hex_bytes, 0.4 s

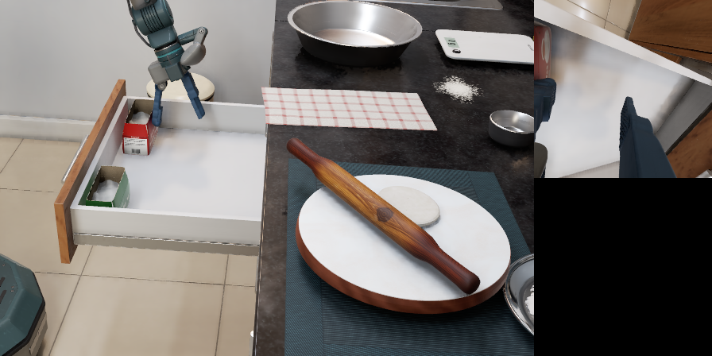R -121 761 1496, 42 89 -16, 91 -42 4, 90. Camera 845, 3 53 85, 100 -6 0

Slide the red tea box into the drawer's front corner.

8037B17D68008007FF000
